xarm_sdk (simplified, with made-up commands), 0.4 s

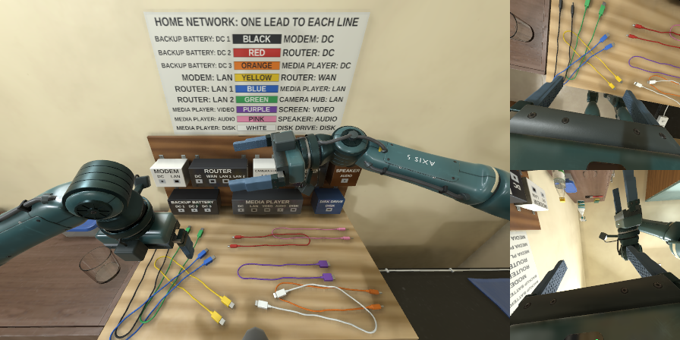R 427 35 410, 0 98 -17, -99 -3 -17, 110. L 344 199 240, 20 0 -98, 0 -100 0, 110. Base. Head 0 33. Camera 119 0 591, 84 0 -54, 0 -100 0
right.set_servo_cartesian([427.1, 34.5, 410.2, -136.5, 76.1, -45.7])
right.set_gripper_position(850)
left.set_servo_cartesian([344.1, 199.5, 239.8, 179.9, -11.7, 0.0])
left.set_gripper_position(850)
base.move(0.0, 0.0, 0.0)
head.move(0.1, 32.6)

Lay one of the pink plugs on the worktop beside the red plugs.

right.set_servo_cartesian([482.5, 7.0, 470.7, 75.4, 49.0, -213.4])
left.set_servo_cartesian([343.8, 199.4, 239.2, 179.9, -11.7, 0.0])
